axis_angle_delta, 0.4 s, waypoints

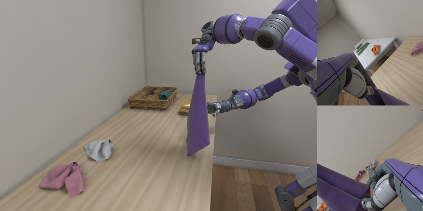R 532 -10 954, 16 97 -17, 99 -16 0, 32, tips 15 23 124, 21 70 125, 4 70 125, -12 70 122. L 583 137 1194, -2 28 -96, -27 -93 -26, 0, tips 10 -38 124, 18 -46 124, 5 -50 126, -13 -47 122. Base. Camera 495 1039 1333, 27 -91 -30, -96 -27 -3

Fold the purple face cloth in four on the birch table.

right position: 1.6 2.9 -0.3; rotation: -0.01 0.00 -1.00 11.3; gripper: 2.5; thumb: 0.0 0.4 0.0; index: 0.0 -0.4 0.0; middle: 0.0 -0.3 0.0; ring: 0.0 -0.2 0.0
left position: 0.0 0.0 0.0; gripper: 0.0; thumb: 0.7 -2.5 -1.0; index: 0.2 1.0 -0.4; middle: 0.0 0.9 -0.5
base: 0.0 0.0 0.0
